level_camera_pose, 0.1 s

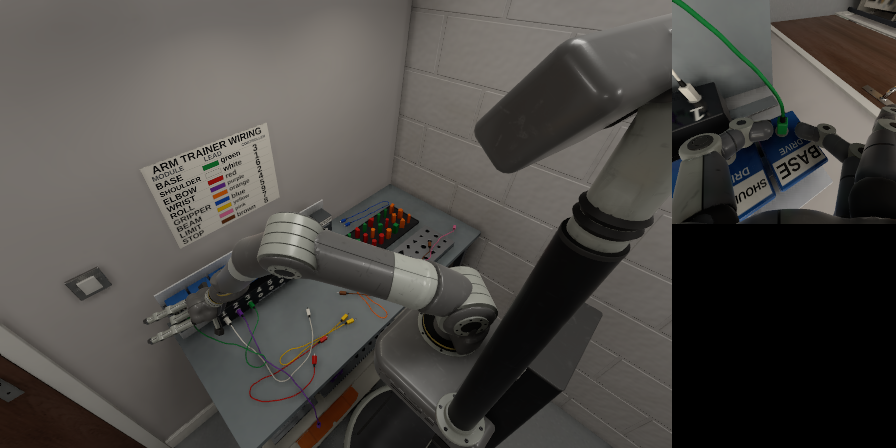R -486 905 546, -66 75 4, -62 -51 -59, 26, tips 0 -26 158, 30 123 158, 0 24 160, -30 121 160. Base. Camera 1084, -1 67 74, 100 2 0
R378726387434575504438449441026t500500500i500500500m500500500r500500500 B500500500

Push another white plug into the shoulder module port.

R382724385435575504438449441026i500501499r500504496
